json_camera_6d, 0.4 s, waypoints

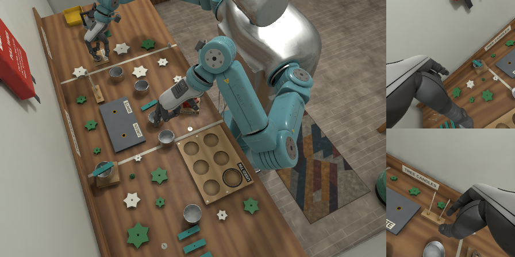R -381 -306 1127, 15 72 68, -90 38 -20, 12, tips 15 27 124, 15 66 125, 6 44 74. L -46 -36 731, 0 49 87, 90 -38 21, 72, tips 15 12 123, 16 -106 124, 6 -44 75. Base. Camera 1017, 0 -49 -87
{"right": {"position": [-0.381, -0.306, 1.127], "rotation": [0.406, 0.585, -0.702, -0.902, 0.382, -0.203], "gripper": 0.012, "thumb": [0.015, 0.027, 0.124], "index": [0.015, 0.066, 0.125], "middle": [0.006, 0.044, 0.074]}, "left": {"position": [-0.046, -0.036, 0.731], "rotation": [-0.430, -0.788, 0.441, 0.903, -0.377, 0.208], "gripper": 0.072, "thumb": [0.015, 0.012, 0.123], "index": [0.016, -0.106, 0.124], "middle": [0.006, -0.044, 0.075]}, "base": [0.000, 0.000, 0.000]}

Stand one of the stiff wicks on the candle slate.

{"right": {"position": [-0.453, -0.270, 1.179], "rotation": [0.389, 0.504, -0.771, -0.903, 0.375, -0.209], "gripper": 0.003, "thumb": [0.015, 0.035, 0.123], "index": [0.016, 0.058, 0.124], "middle": [0.006, 0.044, 0.072]}, "left": {"position": [-0.046, -0.036, 0.731], "rotation": [-0.430, -0.788, 0.440, 0.903, -0.377, 0.208], "gripper": 0.072, "thumb": [0.015, 0.012, 0.123], "index": [0.016, -0.106, 0.124], "middle": [0.006, -0.043, 0.075]}, "base": [0.000, 0.000, 0.000]}
